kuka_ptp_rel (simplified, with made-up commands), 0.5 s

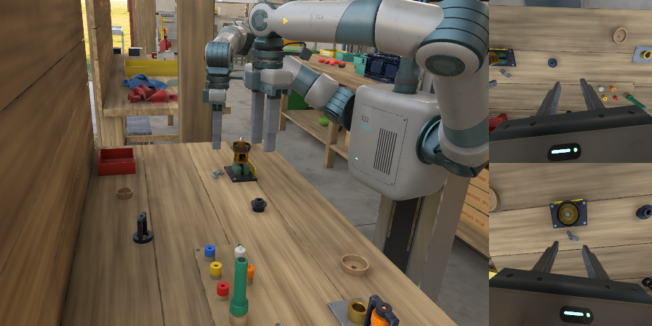R joints 130 44 -117 111 -63 84 -98, 535 -246 115, 0 -1 -100, 40 92 -1, 60. L joints 132 22 -109 92 129 -88 63, 558 81 219, 0 0 -100, 0 100 0, 50. Torso joints 465. Base. Camera 971 817 494, -42 -83 -36, -90 43 5

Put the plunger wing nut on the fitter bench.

R: PTP_REL {A1 -2.20, A2 -0.42, A3 -3.87, A4 2.15, A5 -3.07, A6 -5.42, A7 18.08}
